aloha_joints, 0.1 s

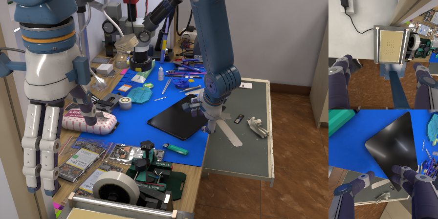R joints 104 0 117 47 41 13, 424 -337 815, 24 -48 -85, 49 -69 53, 36, tips 0 -27 145, 12 26 146, -12 26 146. L joints 148 0 100 0 -47 90, 546 225 1114, 0 0 -100, 0 -100 0, 126, tips 0 75 145, 12 -74 147, -12 -74 147. Torso joints 827. Camera 329 581 1413, 19 -83 -52, -97 -22 0
[2.591, 0.000, 1.751, 0.000, -0.824, 1.570, 1.00, 0.000, 0.075, 0.145, 0.012, -0.074, 0.147, -0.012, -0.074, 0.147, 1.807, 0.006, 2.037, 0.815, 0.710, 0.225, 0.29, 0.000, -0.027, 0.145, 0.012, 0.026, 0.146, -0.012, 0.026, 0.146, 0.827]

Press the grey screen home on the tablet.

[2.591, -0.001, 1.750, 0.001, -0.824, 1.570, 1.00, 0.000, 0.075, 0.145, 0.012, -0.074, 0.147, -0.012, -0.074, 0.147, 1.861, 0.034, 2.058, 0.773, 0.663, 0.271, 0.29, 0.000, -0.028, 0.145, 0.012, 0.027, 0.146, -0.012, 0.026, 0.146, 0.827]
